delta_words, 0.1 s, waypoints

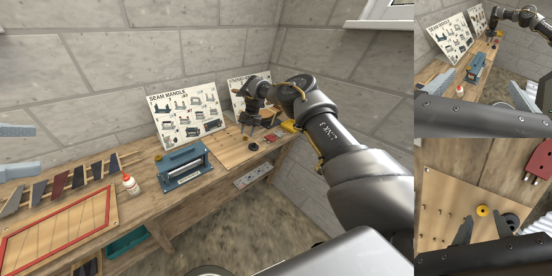R 231 495 631, 0 100 0, 92 0 -40, 42. L -298 159 164, 60 51 62, 71 3 -71, 110. Base. Head -17 40. Camera 1376, 0 65 76, 100 0 0

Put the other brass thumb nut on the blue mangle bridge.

R down 36 away 1 ccw 1 L up 1 cw 1 B500500500 E499501
